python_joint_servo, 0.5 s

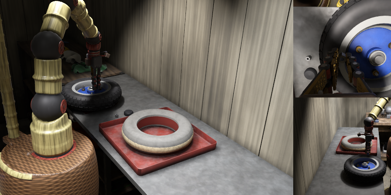R joints -29 10 30 90 0 51 -135, 522 273 156, -1 -1 -100, 27 96 -1, 16. Torso joints 250. Base. Camera -600 -960 849, 72 55 -42, 62 -78 3
arm.servo_j([-0.507, 0.176, 0.519, 1.566, -0.002, 0.884, -2.363])
arm.gripper.move(0.016)
torso.move(0.250)
base.move(0.000, 0.000, 0.000)

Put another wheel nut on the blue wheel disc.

arm.servo_j([-0.560, 0.258, 0.489, 1.471, 0.004, 0.920, -2.659])
arm.gripper.move(0.000)
